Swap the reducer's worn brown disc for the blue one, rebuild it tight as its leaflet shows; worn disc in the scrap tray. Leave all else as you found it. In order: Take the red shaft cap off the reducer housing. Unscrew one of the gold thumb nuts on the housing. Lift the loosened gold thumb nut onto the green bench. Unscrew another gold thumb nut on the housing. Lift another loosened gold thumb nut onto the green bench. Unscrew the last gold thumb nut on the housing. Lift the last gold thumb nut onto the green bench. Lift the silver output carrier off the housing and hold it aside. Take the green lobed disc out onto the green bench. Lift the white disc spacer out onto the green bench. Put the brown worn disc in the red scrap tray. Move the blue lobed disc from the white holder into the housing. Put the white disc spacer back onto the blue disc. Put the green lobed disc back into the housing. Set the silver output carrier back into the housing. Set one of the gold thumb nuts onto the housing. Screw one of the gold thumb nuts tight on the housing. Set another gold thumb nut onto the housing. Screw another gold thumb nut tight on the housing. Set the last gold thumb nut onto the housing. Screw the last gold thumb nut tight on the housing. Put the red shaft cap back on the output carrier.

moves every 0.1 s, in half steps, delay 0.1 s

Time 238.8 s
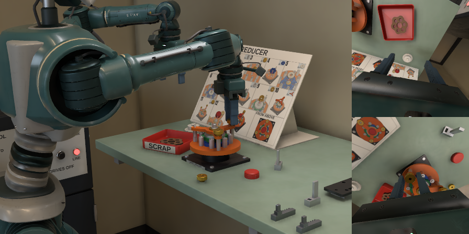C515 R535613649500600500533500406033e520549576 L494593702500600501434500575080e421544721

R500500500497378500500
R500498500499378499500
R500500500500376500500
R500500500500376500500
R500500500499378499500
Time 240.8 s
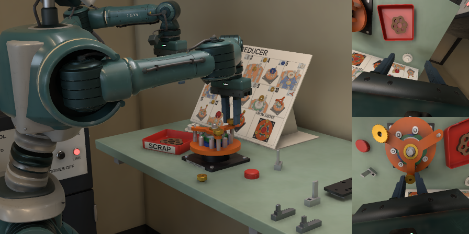C515 R535613649500600500433500574025e520555575 L494593702500600501434500575080e421544721

R499498501503624500500
R499498501503624500500
R500498500501624501500
R500498500504624501500e501490499
R500498500504624501500
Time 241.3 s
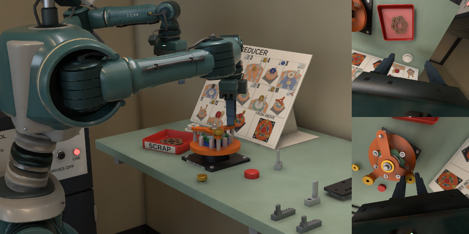C515 R535613649500600499536501593025e520554576 L494593702500600501434500575080e421544721

R500498500503622500500
R499498499503622500500
R499498499503624500500
R499498499503624500500
R499498499500624500500
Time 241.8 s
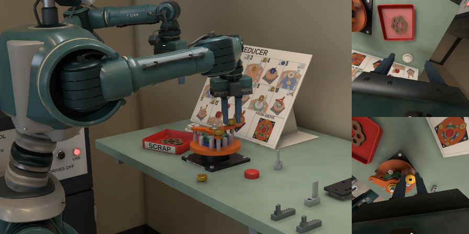C515 R535613649500600500600500509025e520553576 L494593702500600501434500575080e421544721

R499498499501624501500
R499498499501624501500
R499498499501624501500
R497498500501624501500
R497498500501622501500e497488500
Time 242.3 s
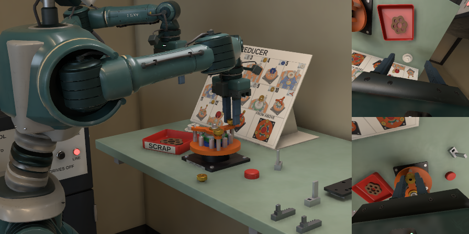C515 R535613649500600500552500414025e520551576 L494593702500600500434500575080e421544721

R497498500501622501500
R497498500501624501500
R497498500504624501500
R497498500504624501500
R497498500503624500500
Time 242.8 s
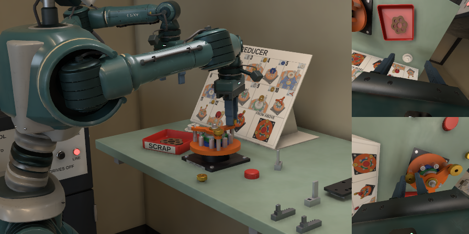C515 R535613649500600500447500415025e519549576 L494593702500600501434500575080e421544721

R499498499501618501500
R500498497501578501500
hold
R499498496500508500500
hold
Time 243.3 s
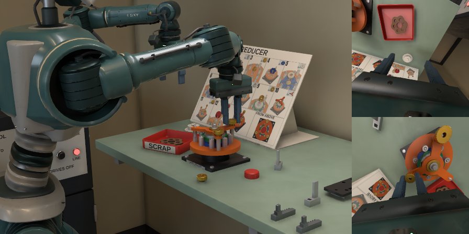C515 R535613649500600501406500465025e519548576 L494593702500600500434500575080e421544721

hold
R500498497499502501511
hold
hold
hold
hold
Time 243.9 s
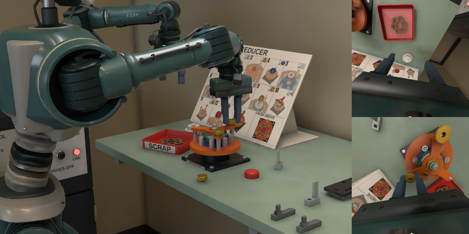C515 R535613649500600500406500466025e519548576 L494593702500600500434500575080e421544721

hold
hold
R500502500
R499498499
R499482496500494500500
R496466490500480500500
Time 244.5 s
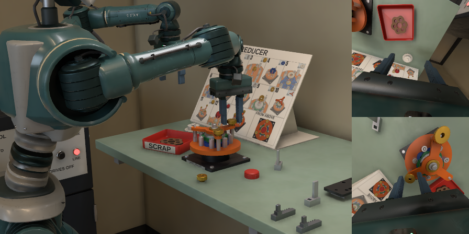C515 R534613649499600500406500466036e519548576 L494593702500600501434500575080e421544721

R482466465499448499500
R469478438499416499500
R463490421500400500500
R459496420499396501504e524484416
R457500418499394501500
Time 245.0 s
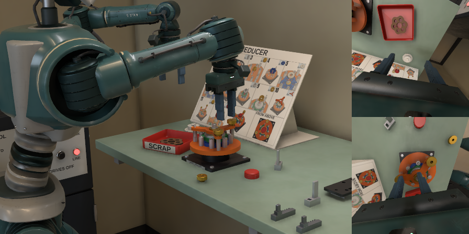C515 R529606637500600500436501423036e524542563 L494593702500600500434500575080e421544721

R457502418497394500500
R459502417499394501500
R459502420499394501500
R460512421499394501500
R460526424499394499500
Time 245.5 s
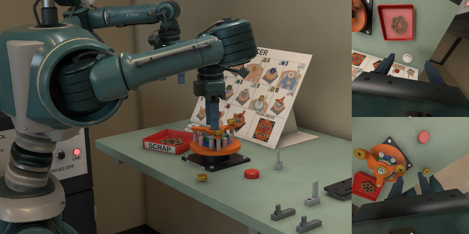C515 R519606616500600501526501403040e528542542 L494593702500600500434500575080e421544721

R467546436499396499500
R477566452499396501500e503532463
R486580472499396501500
R493582487499400499500
R497570497499422499500
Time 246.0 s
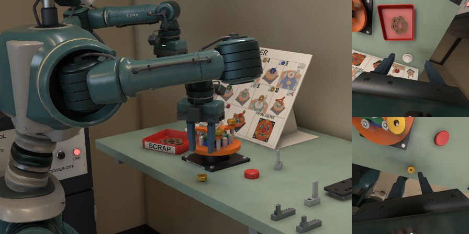C515 R511620602500600500593500464040e528549530 L494593702500600500434500575080e421545721

R500550500500448500500
R501526499500474500500
hold
hold
R500500500
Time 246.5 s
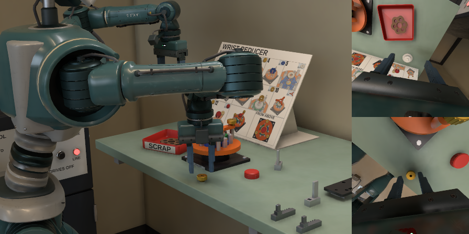C515 R511631601500600500600500506040e529555532 L494593702500600501434500575080e421544721

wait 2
R500502500
R501506499
R501514499
R500520497
R499522499
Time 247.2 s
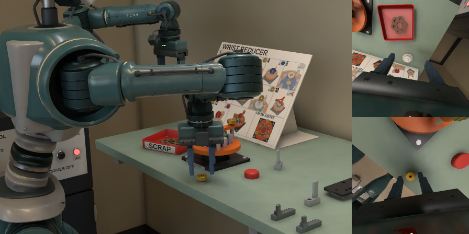C515 R511633601500600500600500505040e529556532 L494593702500600501434500575080e421544721

R500520500
R501512501
hold
R500500500
R500500500500500500479
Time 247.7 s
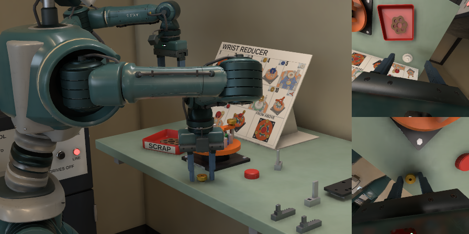C515 R511636601500600500600500505040e529558532 L494593702500600501434500575080e421544721

hold
hold
hold
hold
hold
R500480500500494500492
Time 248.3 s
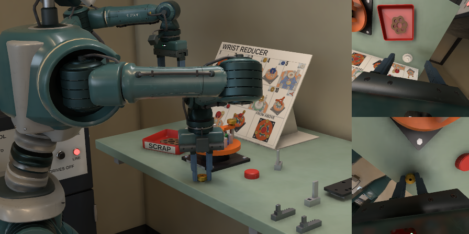C515 R511636601500600500600500505025e529558532 L494593702500600501434500575080e421544721

R500456500500482500500
R500432500500450500500
R500418500500416500500e496450487
R500412506500396500500e494448494
R499414513500392500500
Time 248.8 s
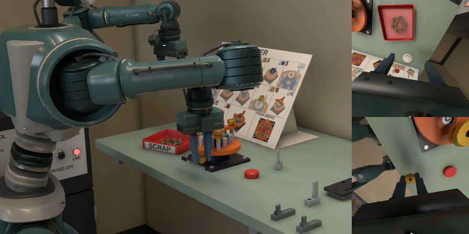C515 R511621601500600500588500547025e529551530 L494593702500600501434500575080e421544721

R497424531499392499500
R497436554499392499500
R496460572499392499500
R496482583500394500500
R495496588500394500500e495506588
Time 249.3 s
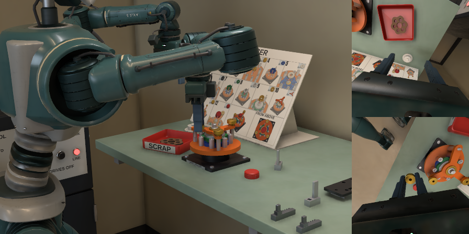C515 R511605613500600500510500599025e528544539 L494593702500600501434500575080e421544721

R496500589500392500500
R496500589501392499500
R496502589501392499500
R496504586501394499500
R496512581501400499500
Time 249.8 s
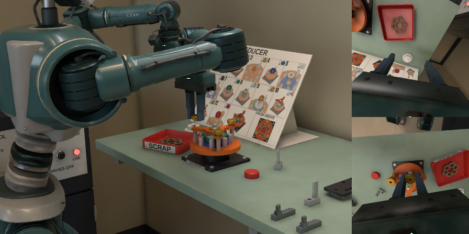C515 R509605636499600500424500565025e525547561 L494593702500600501434500575080e421544721

R497520557501426499500
R499526530501456499500
R501518510501482499500
hold
hold
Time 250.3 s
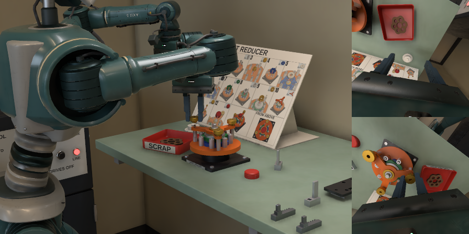C515 R509610647500600500403500524025e521552573 L494593702500600501434500575080e421544721

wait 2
R500502497
R500504497500498500500
R499508499
R500510500
R500512500
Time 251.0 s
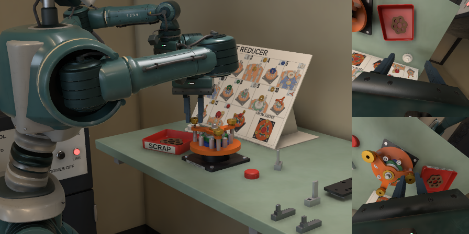C515 R509611646500600500403500523025e521552573 L494593702500600501434500575080e421544721

R500510500
R500506500
hold
hold
R500504500500550500500
R500504500500600500500
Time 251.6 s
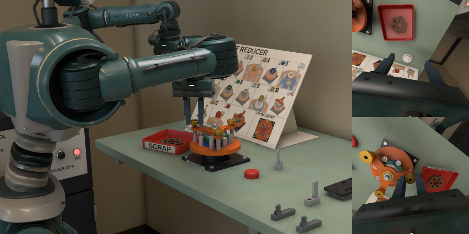C515 R509612646500600500403500523025e521553573 L494593702500600501434500575080e421544721

R500504500500622500500e499488499
R500504500500624500500
R500504500501624501500
R500504500501626501500
R499504499501626501500
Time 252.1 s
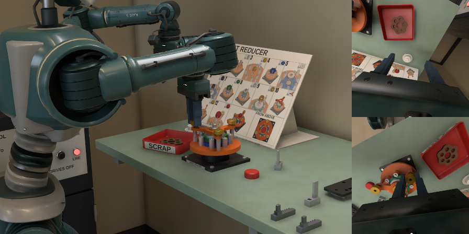C515 R509612647500600500467500594025e521551573 L494593702500600501434500575080e421545721

R499504499501624501500
R499504499501624501500
R499504499501624501500
R499504499501626501500
R499504499501626501500e497482500
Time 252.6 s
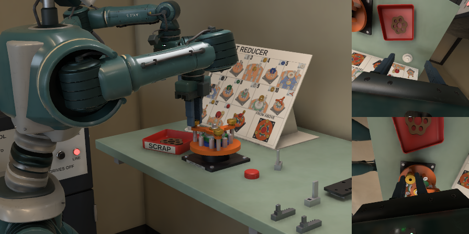C515 R509612647500600500570500571025e521549573 L494593702500600501434500575080e421545721

R499504499500626500500
R499504499500624500500
R499504499501624501500
R499504499501624501500
R499504499501624501500
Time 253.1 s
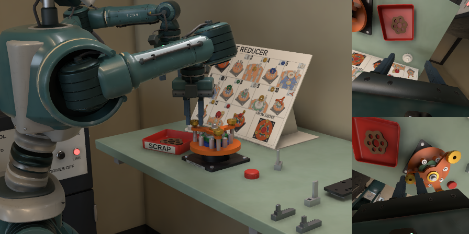C515 R509612647500600500595500469025e520545573 L494593702500600501434500575080e421544721

R499504499500624503500
R499504499500626503500
R499502499501626501500
R499502499501626501500
R499502499501624501500
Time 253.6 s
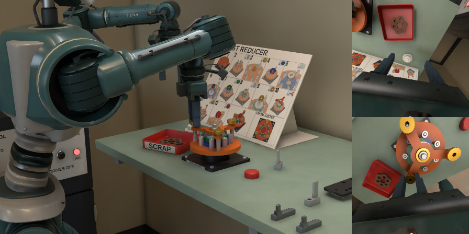C515 R509612647501600500514500401025e519542574 L494593702500600501434500575080e421544721

R499502499501624501500e492478503
R499502499501616501500
R499502499501574501500
R499502499501530501500
hold
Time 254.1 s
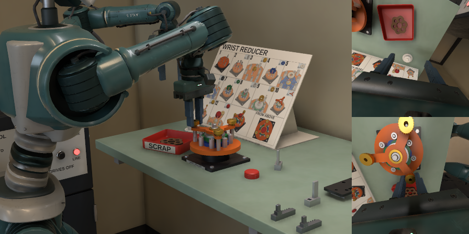C515 R509613646500600500425500434025e517537575 L494593702500600501434500575080e421545721

hold
R499502499500498500510
R499502499500488500508
R499502499500446500500
R501500501500404500500
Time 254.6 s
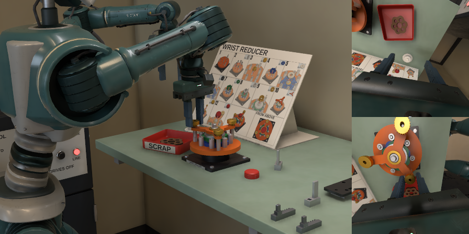C515 R508613646500600500425500434034e517537575 L494593702500600501434500575080e421545721

R501500501500382500500
R500500500499378499500
R500500500500376497500
R500500500499376499500
R500498500500376500500
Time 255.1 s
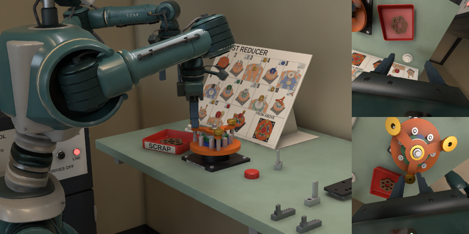C515 R509613646500600500514500401033e519542574 L494593702500600501434500575080e421545721

R500500500500378500500
R500500500499378499500
R500500500499376499500
R499500501499376499500
R500500500500378500500
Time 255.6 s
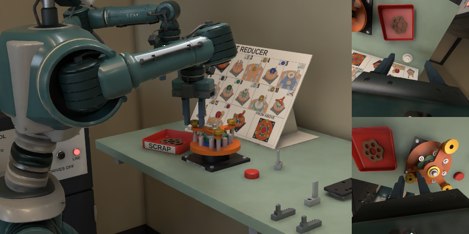C515 R509613646500600500595500469033e520546573 L494593702500600501434500575080e421545721

R500500500500378500500
R500500500499376499500
R500500500499376499500
R499500501499376499500e500502500
R500500500500376500500
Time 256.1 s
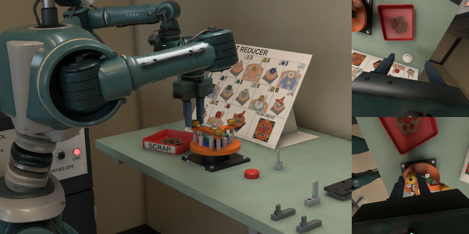C515 R509612646500600500570500571033e521549573 L494593702500600501434500575080e421545721

R500500500499376499500
R501500499499378499500
R500498500499378499500
R500498500500376500500
R500500500499376499500
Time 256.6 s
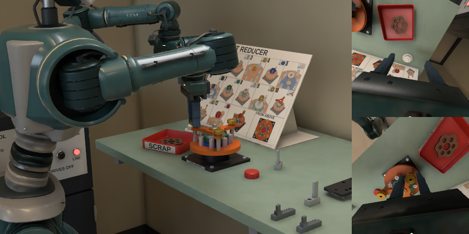C515 R509612646500600500467500595033e521551573 L494593702500600501434500575080e421544721

R500502500499376499500
R500500500499384499487
R501498501500428500500
R501498501500482500500
R500500500500546500500
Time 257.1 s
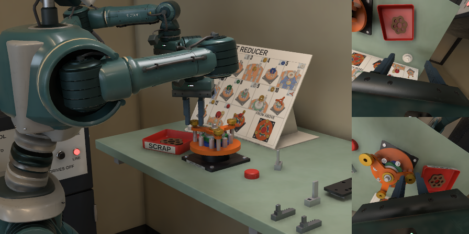C515 R509612646500600500403500526026e522553573 L494593702500600501434500575080e421544721

R500500500500594500500
R500500500501618501492
R500500500501624501500
R500500500501624501500e499486499
R500500500501624501500
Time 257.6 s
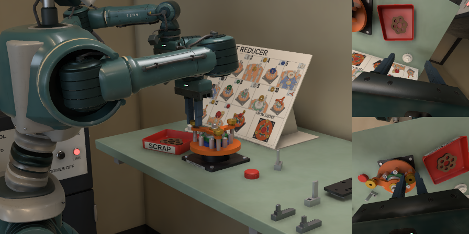C515 R509612646500600500448500585025e521552573 L494593702500600501434500575080e421544721

R500500500501624501500
R500500500501624501500
R500500500501622501500
R500500500503624500500
R501500499503624500500
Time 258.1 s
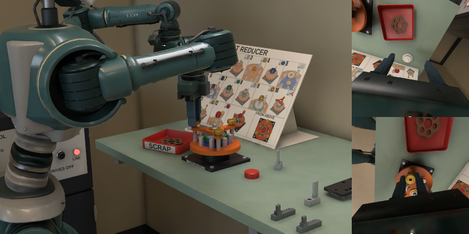C515 R509612647500600499553501584025e521549573 L494593702500600501434500575080e421545721

R500500497501622501500
R500500497501622501500
R500500497500624500500e496480501
R499500499500624500500
R499500499500624500500
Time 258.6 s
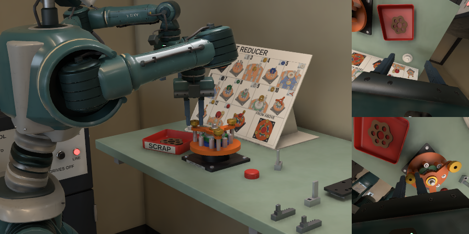C515 R509612647500600501599500489025e520547573 L494593702500600501434500575080e421545721

R499500499501624501500
R497500497501624501500
R499500499500622503500
R499500499500622503500
R499498499501624501500
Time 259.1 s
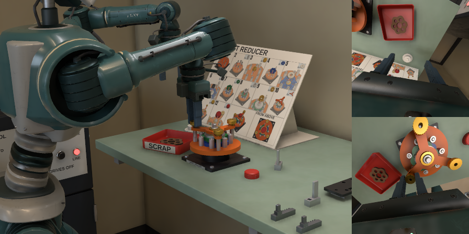C515 R509612647500600500535500406025e519543574 L494593702500600501434500575080e421545721

R499498499501624501500
R497498500501624501500
R497498500501614501500e490474504
R497498500501574501500
hold
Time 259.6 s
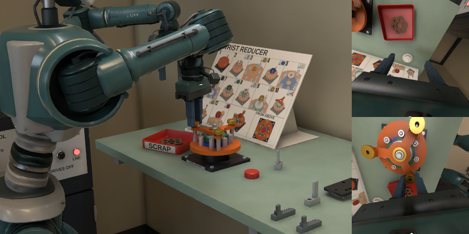C515 R509613646500600500433500426025e517538575 L494593702500600501434500575080e421545721

hold
R497498500501500499500
hold
hold
R497498500501498501510
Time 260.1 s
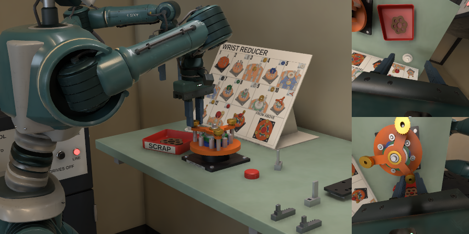C515 R509613646500600500423500436025e517537575 L494593702500600501434500575080e421544721

R497498500500488500508
R500498500500448500500
R501500501500404500500
R503502500500382500500
R500502500499378499500
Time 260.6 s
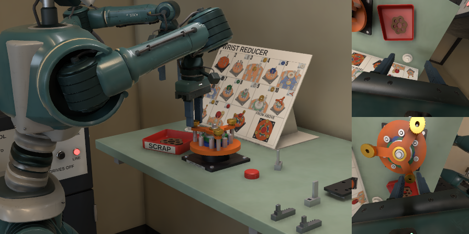C515 R508612647500600500450500413033e518539575 L494593702500600501434500575080e421544721

R500500500500376497500
R500500500500376497500
R500500500500376500500
R500500500497378500500
R500500500499378499500
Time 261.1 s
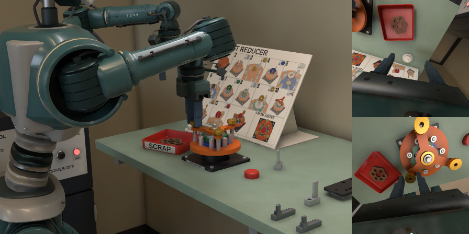C515 R509612646500600500556500417033e520544574 L494593702500600501434500575080e421544721

R500500500500376500500
R500500500500376500500
R500500500499376499500
R500500500499378499500
R500500500500378500500
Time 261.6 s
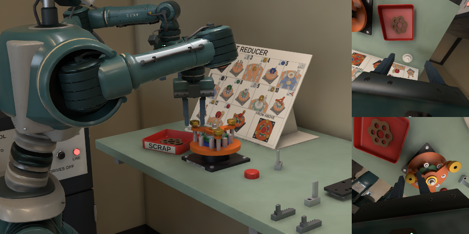C515 R509612646500600500599500513033e521547573 L494593702500600501434500575080e421544721

R500500500500376500500
R500502500499376499500
R500502500499376499500
R500500500499376499500
R500500500500376500500
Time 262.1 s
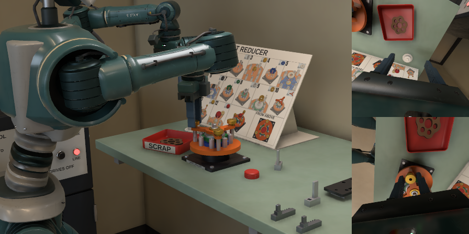C515 R509613646500600500533500595033e521551573 L494593702500600501434500575080e421544721

R500500500500378500500
R500500500499378499500
R500500500499376499500
R500500500499376499500
R501500501499384499487
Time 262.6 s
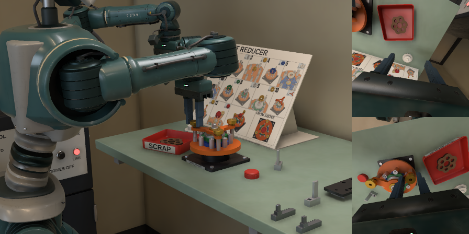C515 R509612646500600500430500571033e521553573 L494593702500600501434500575080e421544721

R500500500500426500500
R500500500500480500500
R500500500500546500500e499492501
R500500500500596500500
R499500499501620501491
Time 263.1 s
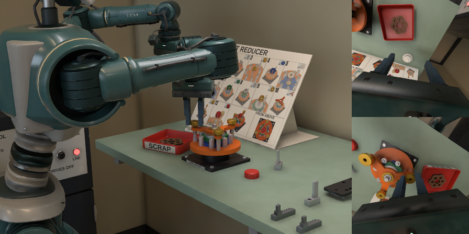C515 R509612647500600500407500537025e521553573 L494593702500600501434500575080e421545721

R499500499501624501500
R499500499501624501500
R499500499501624501500
R499500499501622501500
R499500499501622501500e499486499
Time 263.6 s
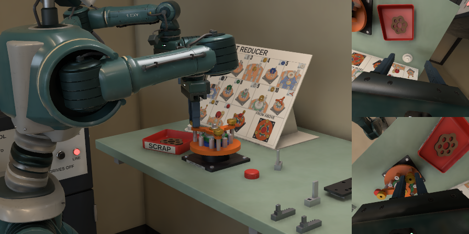C515 R509612647501600500490500600025e521551573 L494593702500600500434500575080e421545721

R499500499501624501500
R499500499501624501500
R499500499501624501500
R499500499503624500500
R499500499503624500500
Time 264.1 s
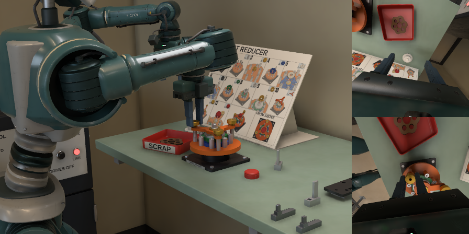C515 R509613647500600500585500553025e521549573 L494593702500600501434500575080e421545721

R499500499501622501500
R499500499501622501500
R499500499500624500500e494480503
R499500499501624501500
R499500499501624501500
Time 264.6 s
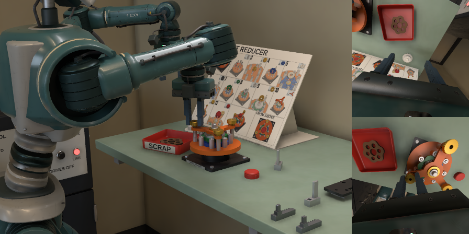C515 R509613647500600500585500448025e520546573 L494593702500600501434500575080e421545721

R499500499501624501500
R499500499500624503500
R499498499501624501500
R499498499501624501500
R499498499501624501500
